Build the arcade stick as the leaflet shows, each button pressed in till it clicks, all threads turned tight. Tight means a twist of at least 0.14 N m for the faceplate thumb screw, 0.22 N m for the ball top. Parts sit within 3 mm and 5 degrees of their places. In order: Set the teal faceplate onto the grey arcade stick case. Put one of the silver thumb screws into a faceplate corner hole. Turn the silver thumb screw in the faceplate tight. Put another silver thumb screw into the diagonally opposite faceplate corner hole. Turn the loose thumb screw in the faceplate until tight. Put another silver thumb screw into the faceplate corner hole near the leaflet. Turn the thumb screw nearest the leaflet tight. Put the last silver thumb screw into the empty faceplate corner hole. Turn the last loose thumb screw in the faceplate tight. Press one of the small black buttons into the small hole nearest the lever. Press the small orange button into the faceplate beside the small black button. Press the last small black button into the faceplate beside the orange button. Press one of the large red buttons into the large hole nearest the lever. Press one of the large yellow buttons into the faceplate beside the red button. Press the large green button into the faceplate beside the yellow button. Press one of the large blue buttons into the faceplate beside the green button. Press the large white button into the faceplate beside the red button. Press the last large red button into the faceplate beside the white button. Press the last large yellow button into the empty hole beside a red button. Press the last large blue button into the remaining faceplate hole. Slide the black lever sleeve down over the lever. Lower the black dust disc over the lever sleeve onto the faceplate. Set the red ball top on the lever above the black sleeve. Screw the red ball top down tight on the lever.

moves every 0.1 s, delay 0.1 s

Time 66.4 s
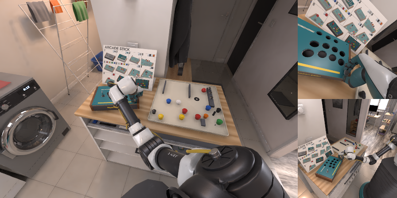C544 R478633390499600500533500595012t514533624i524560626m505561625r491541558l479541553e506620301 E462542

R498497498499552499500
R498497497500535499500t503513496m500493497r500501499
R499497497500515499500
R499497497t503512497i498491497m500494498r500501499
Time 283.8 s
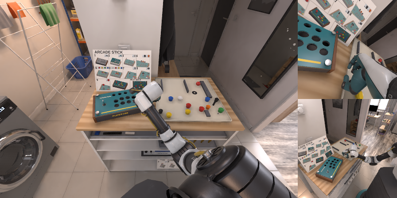C543 R505634382500600500512500599011t517528606i518566607m506543574r490540566l478539560e539627300 E462542

B510508461
B506505475
hold
hold
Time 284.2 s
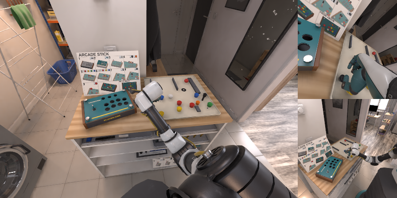C543 R506634382500600500512500599011t517528606i518566607m506543574r490540566l478539560e540626299 E462542

hold
hold
hold
R503509496
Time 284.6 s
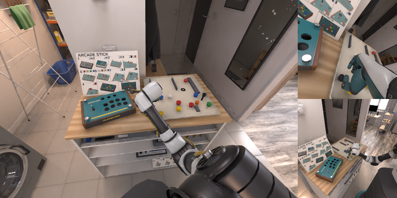C543 R505634382500600500512500599011t517528606i518566607m506543574r490540566l478539560e539627299 E462542

R508520493
R509525493
R505521496
R501516498
